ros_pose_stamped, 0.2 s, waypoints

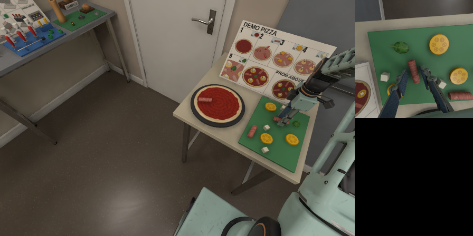R 602 3 39, -1 0 -100, -98 -19 1, 38. Base. Camera -21 175 673, 46 31 -83, 56 -83 0
pose: {position: {x: 0.6024, y: 0.0031, z: 0.0393}, orientation: {x: 0.773, y: -0.635, z: -0.003, w: 0.003}}
gripper: {position: 0.0378}
base: {forward: 0.0000, left: 0.0000, turn_left: 0.000}

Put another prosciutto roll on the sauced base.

pose: {position: {x: 0.6025, y: 0.0029, z: 0.0378}, orientation: {x: 0.772, y: -0.635, z: -0.002, w: 0.002}}
